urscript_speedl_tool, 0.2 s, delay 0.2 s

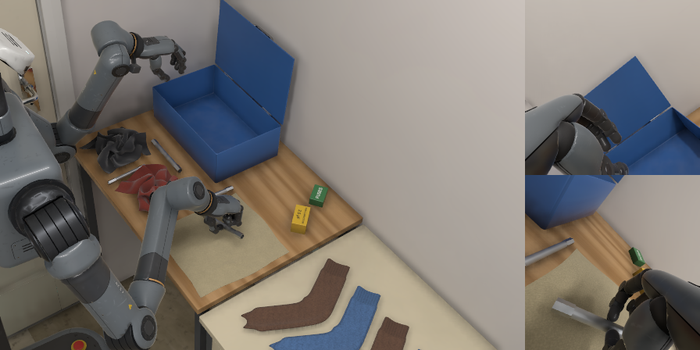R 1 1405 1219, 11 99 -6, 80 -5 60, 2, tips 17 31 107, 25 56 109, 6 44 66, -13 42 58. L -157 1126 1503, 27 94 19, -75 33 -57, 24, tips 17 -26 123, 25 -67 125, 6 -67 124, -14 -67 121. Base. Camera 2242, 5 70 71, 100 -7 0

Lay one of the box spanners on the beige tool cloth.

speedl(in_tool([-0.034, -0.078, 0.014, 0.03, -0.06, 0.53]), a=5) # right
rq_move(254) # right
set_thumb([0.000, 0.000, 0.000]) # right
set_index([0.000, 0.000, 0.000]) # right
set_middle([0.000, 0.000, 0.000]) # right
set_ring([0.000, 0.000, 0.000]) # right
speedl(in_tool([0.000, 0.000, 0.000, 0.00, 0.00, 0.00]), a=5) # left
rq_move(191) # left
set_thumb([0.000, 0.000, 0.000]) # left
set_index([0.000, 0.000, 0.000]) # left
set_middle([0.000, 0.000, 0.000]) # left
set_ring([0.000, 0.000, 0.000]) # left
set_base([0.000, 0.000, 0.00])
